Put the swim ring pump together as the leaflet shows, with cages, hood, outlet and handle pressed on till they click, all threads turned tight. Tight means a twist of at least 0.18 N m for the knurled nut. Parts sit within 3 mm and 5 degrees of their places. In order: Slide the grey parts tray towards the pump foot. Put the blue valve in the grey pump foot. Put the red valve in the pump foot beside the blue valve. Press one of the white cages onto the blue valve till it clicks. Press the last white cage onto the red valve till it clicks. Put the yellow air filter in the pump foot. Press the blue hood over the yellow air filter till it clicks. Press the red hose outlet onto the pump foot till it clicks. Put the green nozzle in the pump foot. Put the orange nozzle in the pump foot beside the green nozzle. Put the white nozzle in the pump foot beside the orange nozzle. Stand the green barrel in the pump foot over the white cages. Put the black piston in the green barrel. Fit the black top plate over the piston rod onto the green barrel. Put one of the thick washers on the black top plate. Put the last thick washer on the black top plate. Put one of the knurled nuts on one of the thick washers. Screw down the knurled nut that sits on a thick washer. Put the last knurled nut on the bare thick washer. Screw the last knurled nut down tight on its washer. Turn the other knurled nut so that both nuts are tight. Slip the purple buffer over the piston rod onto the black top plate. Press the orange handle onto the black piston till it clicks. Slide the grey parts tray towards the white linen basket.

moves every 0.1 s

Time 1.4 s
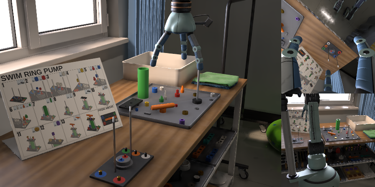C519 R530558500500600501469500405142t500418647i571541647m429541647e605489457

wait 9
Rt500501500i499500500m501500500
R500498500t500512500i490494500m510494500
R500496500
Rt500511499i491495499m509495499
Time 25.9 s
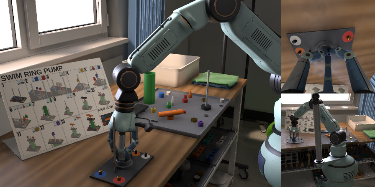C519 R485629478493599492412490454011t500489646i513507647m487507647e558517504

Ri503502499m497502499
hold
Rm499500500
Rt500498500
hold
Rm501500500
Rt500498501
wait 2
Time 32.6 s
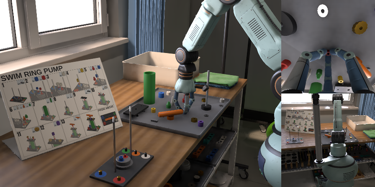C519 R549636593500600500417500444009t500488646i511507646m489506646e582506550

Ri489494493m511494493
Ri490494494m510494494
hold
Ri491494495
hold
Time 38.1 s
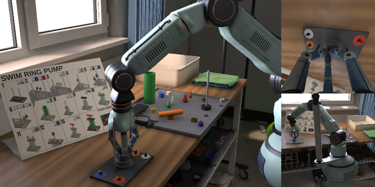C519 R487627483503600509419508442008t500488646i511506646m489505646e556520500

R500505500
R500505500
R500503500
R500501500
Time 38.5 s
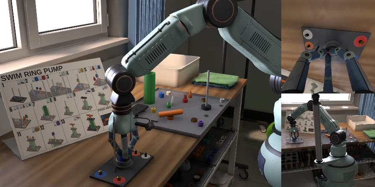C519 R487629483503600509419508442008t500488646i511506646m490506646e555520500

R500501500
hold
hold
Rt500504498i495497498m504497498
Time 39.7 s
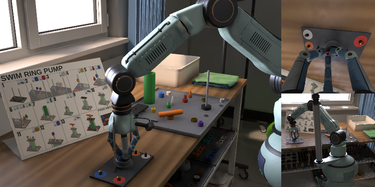C519 R487629483503600509419508442015t500484647i513507645m486508646e555520500

hold
Ri503502501
Ri503502501m501500500
Ri504502501
R500495500i503502502
R500486499i503502502
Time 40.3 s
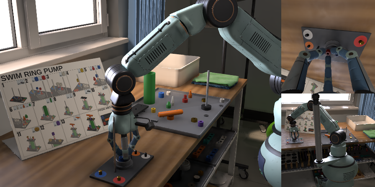C519 R487629483503600509419508442016t500484647i515508645m486508646e556520500

R499475498t500499500i500500501m499500501
R499467497i498500500
R499463497
R499462496m499501500
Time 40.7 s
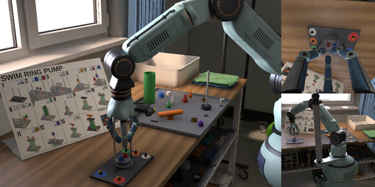C519 R487615482502600509419507442018t500483647i515509647m486508647e560515501

R501460496500501500500
R505456497500502500500
R515456500500503501500
R527458503500504501500
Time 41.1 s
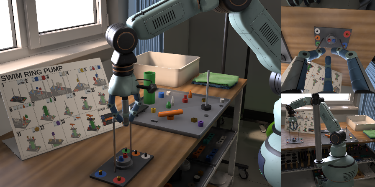C519 R490597481502600509417506444018t500483647i515509647m485509647e567508502

R537464508500505501500
R543472516500505501500
R544483526500505500500
R541493534500505500500
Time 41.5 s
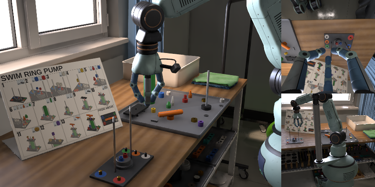C519 R507584488500600509413504450019t500483647i515509647m485509647e585495510

R537502540500505500500
R534507544500505501500
R531510546500504501500
R529511546500504501500
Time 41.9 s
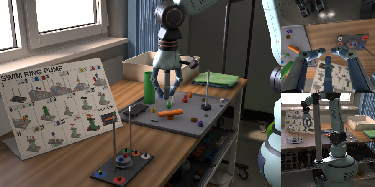C519 R522586506498600508410502456019t500483647i515509647m485509647e601489517

R529512546500505501500
R529511546500505501500
R530510546500505501500
R531509546500505501500
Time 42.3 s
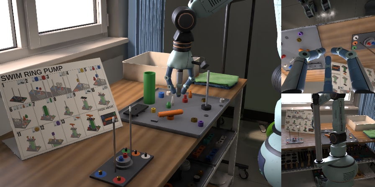C519 R535591527497600507407499463019t500483647i515509647m485509647e613486518

R531507545501505501500
R532504545501505501500
R533503544500504500500
R534502544500504501500
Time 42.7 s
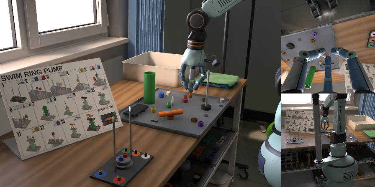C519 R547593544495600506405498469018t500483647i515509647m485509647e620485514

R534500543500505501500
R535498543501505500500
R536497543501505500500
R536497542500505501500
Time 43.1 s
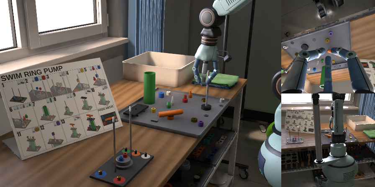C519 R564593565494600506403495476018t500483647i515509647m485509647e620485509

R535498543500505501500
R534500545500504500500
R533503545500504500500
R532505546500505501500
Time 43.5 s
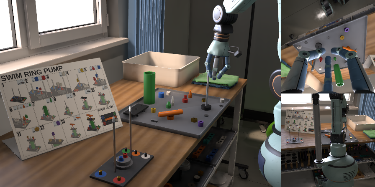C519 R580593584492600505402493483018t500483647i515509647m485509647e613486512

R530509548501505501500
R527513549501505500500
R523518548500505500500
R520523548500505501500
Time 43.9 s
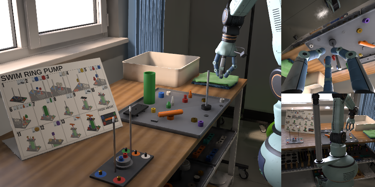C519 R592598604491599505401491490018t500483647i515509647m485509647e608489529

R516528547500505501500
R513532544500504500500
R511537538500504501500
R509540530500504501500
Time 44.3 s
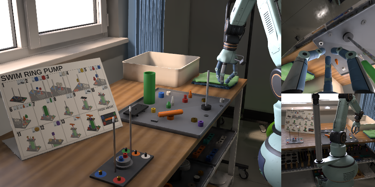C519 R598612623489599504401489497019t500483647i515509647m485509647e606496552

R506539521500504501500
R502534513501503501500
R501527506501502500500
R500520502
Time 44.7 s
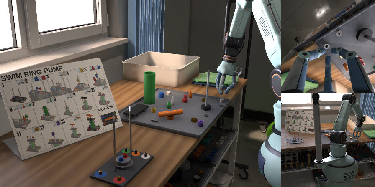C519 R600626629489599504401489501019t500483647i515509647m485509647e606504564

R500513500500501500500
R500505500
R500501500
hold
hold
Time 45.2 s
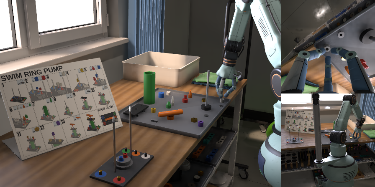C519 R600630629489599504401489502019t500483647i515509647m485509647e606505566

hold
R500507500t500494500i505503500m496502500
R501513500
R501513500i504502500m496502500
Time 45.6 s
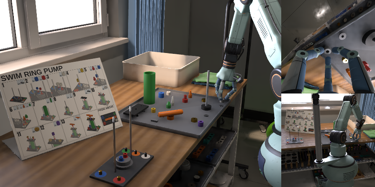C519 R600633629489599504401489502027t500478647i519511647m482510647e605507568

R500510499
R500506499
R500502500
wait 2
Rt500505500i496497500m504497500
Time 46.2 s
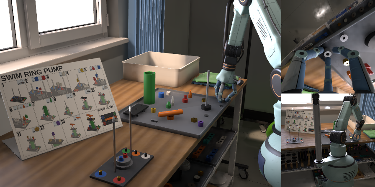C519 R600635629489599504401489502029t500477647i519511647m481511647e605508569

hold
Rt500505500i495498500m505497500
Rt500505500i495498500m505498500
Rt500505500i495498500m505498500
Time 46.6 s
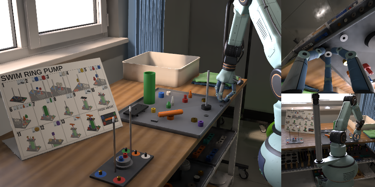C519 R600635629489599504401489502018t500483647i515509647m485509647e605508569

Rt500501499i498499499m502499499
Rt500504498i493496496m507496496
Rt500508495i488493492m512493492
Rt500511495i486492492m514492492
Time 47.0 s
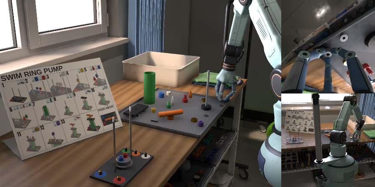C519 R600635629489599504401489502016t500484646i514507646m486508646e605508569

hold
Ri487494493
R501500500
hold
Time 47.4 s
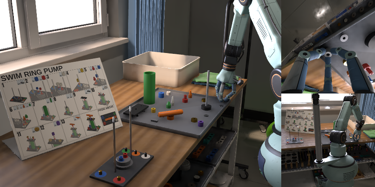C519 R600635629489599504401489502015t500484646i513507646m486508646e605508569

hold
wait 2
R499491500
R498481501
R490472504500499500500
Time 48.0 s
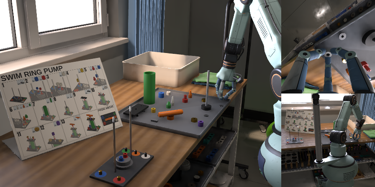C519 R600631629489599504401489502015t500484646i513507646m486508646e605506567

R479468508500498500500
R468470513500498500500
R459474514500498500500
R454478507500498501500
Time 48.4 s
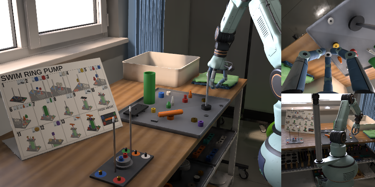C519 R587619634489599504401489499015t500484646i513507646m486508646e602504562

R453481495500498501500
R455483482500498501500
R456485473500498500500
R459487467500498500500
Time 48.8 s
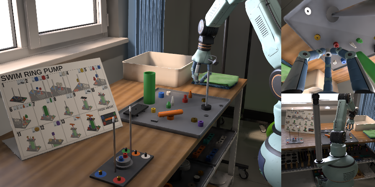C519 R567611628488599504401489497015t500484646i513507646m486508646e596501555

R462489464499498501500
R465490462499498501500
R466490460500498501500
R466490458500498501500
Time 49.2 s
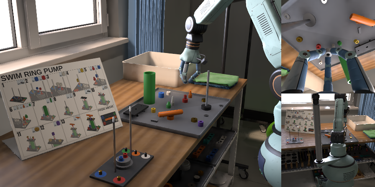C519 R551606611488599504401488494015t500484646i513507646m486508646e594497544

R467490458499498500500
R469491458499498500500
R470490457499498501500
R471489457499497501500
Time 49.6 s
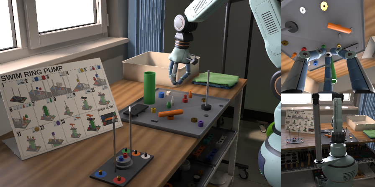C519 R539603595488599504401488491015t500484646i513507646m486508646e594494535

R471489457
R472489456500498500500
R473488456500498501500
R473488455499498501500
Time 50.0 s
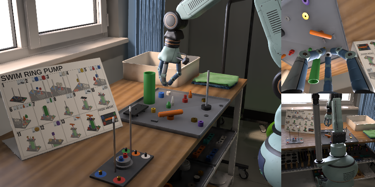C519 R525597573487599504402487488015t500484646i513507646m486508646e596492528

R474488455499498500500
R474487455499498500500
R476487455499498501500
R476487454499497501500
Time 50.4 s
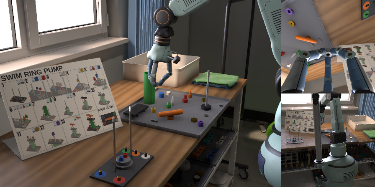C519 R513591553486599503402487485015t500484646i513507646m486508646e595491524

R477487454
R476487454500498500500
R477487454500498500500t500510495i487495494m513491493
R478487454499498501500
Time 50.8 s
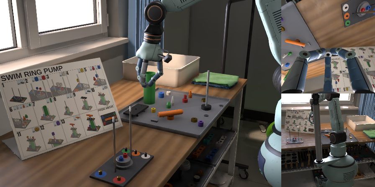C519 R504586535487599503402487482015t500484646i513508646m486508646e592492520

R478487453499498501500
R479489452499498500500
R479490452499498500500
R480492451499497501500i489493494m515493492
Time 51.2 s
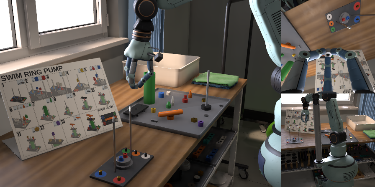C519 R494580511486599502403487479015t500485646i512509646m485507647e586495516

R481495450
R484501449500498501500
R488509450500498500500
R497523458499498500500
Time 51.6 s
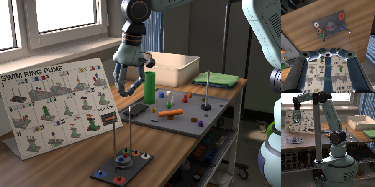C519 R487581489486599502404486476015t500485646i513508646m486508646e578499509

R504536468499498501500
R505544478499498501500
R502546486500498501500
R498542494
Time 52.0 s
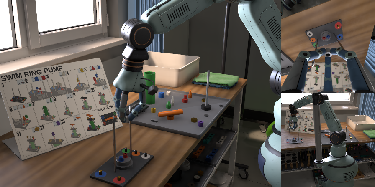C519 R488598479485599502405486474015t500485646i513508646m486508646e573503505

R496537498499499500500
R495533500
R495532500
R496530501
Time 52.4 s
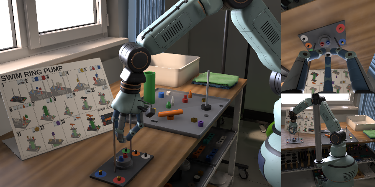C519 R486614478485599501405486473015t500485646i513508646m486508646e567508503

R496527501
R497521501
R498514500
R499507500
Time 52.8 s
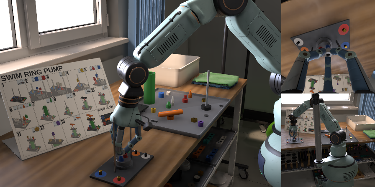C519 R485623478485599501405486473015t500485646i513508646m486508646e562512502

R499503500
hold
hold
hold
R500501500
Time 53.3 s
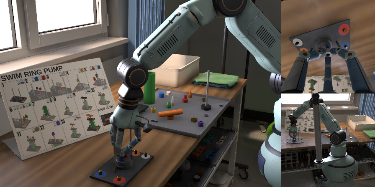C519 R485624478485599500405485473015t500485646i513508646m486508646e562513502

R500503499
R500504499
R500504500
R500504500
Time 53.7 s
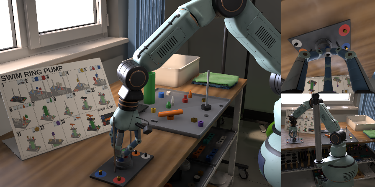C519 R485625478485599500405485473015t500485646i513508646m486508646e561513502

R500504500
R500505500
R500505500
R499504500
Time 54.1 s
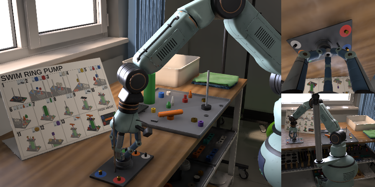C519 R485628478485599500405486473015t500485646i513508646m486508646e561514501

hold
hold
R500504500t499512494i485493492m517490490
R500508500t499520489i475487484m526485481
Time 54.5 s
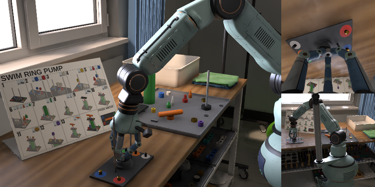C519 R485628478485599500405485473015t500485646i513507646m486508646e560515501

R500510500t499524485i470484478m531482475
R500512500
R500513500m530482476
R499514500t500522487i470482476m530482477
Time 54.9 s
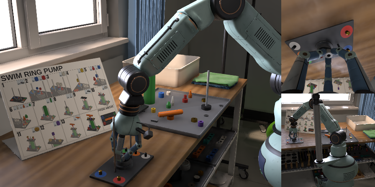C519 R485629478484599500405485473013t500487644i513509646m487508645e560515501

hold
hold
R498508500
R499503500
R499500500
